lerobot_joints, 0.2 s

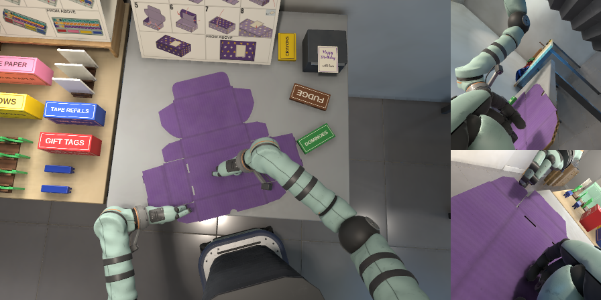R joints 35 13 -33 70 79 -77 -32, 459 -16 777, 0 0 -100, 13 99 0, 13, tips 13 21 88, 15 56 89, 5 36 61. L joints 11 14 -1 83 113 -106 -56, 376 141 796, 1 -47 -88, 0 88 -47, 20, tips 14 -16 91, 14 -61 92, 5 -37 63. Torso joints 304. Base. Camera 350 17 1745, 18 -4 -98, -24 -97 0
{"right_j1.pos": 35.4, "right_j2.pos": 13.0, "right_j3.pos": -33.5, "right_j4.pos": 70.4, "right_j5.pos": 78.9, "right_j6.pos": -76.8, "right_j7.pos": -31.7, "right_grip.pos": 16, "right_thumb_x.pos": 13.4, "right_thumb_y.pos": 20.8, "right_thumb_z.pos": 87.8, "right_index_x.pos": 14.8, "right_index_y.pos": 55.8, "right_index_z.pos": 88.5, "right_middle_x.pos": 5.2, "right_middle_y.pos": 36.5, "right_middle_z.pos": 60.8, "left_j1.pos": 11.4, "left_j2.pos": 14.5, "left_j3.pos": -0.8, "left_j4.pos": 82.5, "left_j5.pos": 113.0, "left_j6.pos": -106.3, "left_j7.pos": -56.0, "left_grip.pos": 25, "left_thumb_x.pos": 14.1, "left_thumb_y.pos": -15.9, "left_thumb_z.pos": 90.6, "left_index_x.pos": 13.7, "left_index_y.pos": -60.9, "left_index_z.pos": 91.9, "left_middle_x.pos": 5.5, "left_middle_y.pos": -36.6, "left_middle_z.pos": 62.5, "t1.pos": 304.2, "forward.pos": 0.0, "left.pos": 0.0, "turn_left.pos": 0.0}

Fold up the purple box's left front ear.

{"right_j1.pos": 35.2, "right_j2.pos": 12.6, "right_j3.pos": -33.5, "right_j4.pos": 68.7, "right_j5.pos": 78.8, "right_j6.pos": -76.0, "right_j7.pos": -33.4, "right_grip.pos": 21, "right_thumb_x.pos": 13.5, "right_thumb_y.pos": 19.2, "right_thumb_z.pos": 89.8, "right_index_x.pos": 13.7, "right_index_y.pos": 59.9, "right_index_z.pos": 91.6, "right_middle_x.pos": 5.2, "right_middle_y.pos": 36.6, "right_middle_z.pos": 60.5, "left_j1.pos": 11.5, "left_j2.pos": 14.8, "left_j3.pos": -2.0, "left_j4.pos": 86.0, "left_j5.pos": 113.2, "left_j6.pos": -105.6, "left_j7.pos": -52.4, "left_grip.pos": 20, "left_thumb_x.pos": 13.3, "left_thumb_y.pos": -19.3, "left_thumb_z.pos": 89.9, "left_index_x.pos": 13.7, "left_index_y.pos": -61.6, "left_index_z.pos": 91.8, "left_middle_x.pos": 5.7, "left_middle_y.pos": -36.6, "left_middle_z.pos": 62.6, "t1.pos": 303.7, "forward.pos": 0.1, "left.pos": 0.0, "turn_left.pos": 0.0}
